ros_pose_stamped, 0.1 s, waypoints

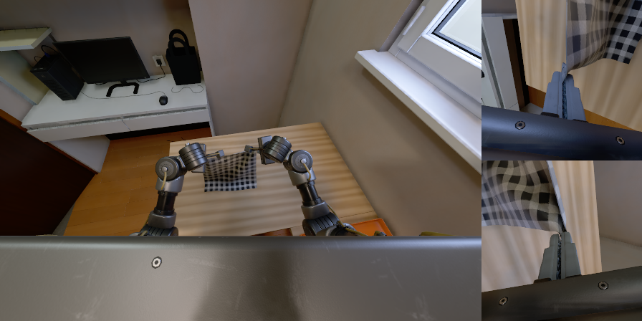R 553 -88 234, 56 17 -81, 79 17 59, 2. L 505 172 236, 50 11 -86, -86 4 -50, 2. Base. Head 0 58. Camera 119 0 844, 53 0 -85, 0 -100 0
right_pose: {position: {x: 0.5532, y: -0.0880, z: 0.2345}, orientation: {x: 0.592, y: 0.745, z: 0.255, w: 0.174}}
right_gripper: {position: 0.0019}
left_pose: {position: {x: 0.5050, y: 0.1725, z: 0.2358}, orientation: {x: -0.679, y: 0.684, z: -0.145, w: 0.224}}
left_gripper: {position: 0.0020}
base: {forward: 0.0000, left: 0.0000, turn_left: 0.000}
head: {pan: 0.000, tilt: 1.014}

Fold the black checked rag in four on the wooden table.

right_pose: {position: {x: 0.5597, y: -0.0856, z: 0.2325}, orientation: {x: 0.589, y: 0.740, z: 0.270, w: 0.182}}
right_gripper: {position: 0.0039}
left_pose: {position: {x: 0.5110, y: 0.1744, z: 0.2334}, orientation: {x: -0.665, y: 0.693, z: -0.143, w: 0.240}}
left_gripper: {position: 0.0039}
head: {pan: -0.009, tilt: 1.012}
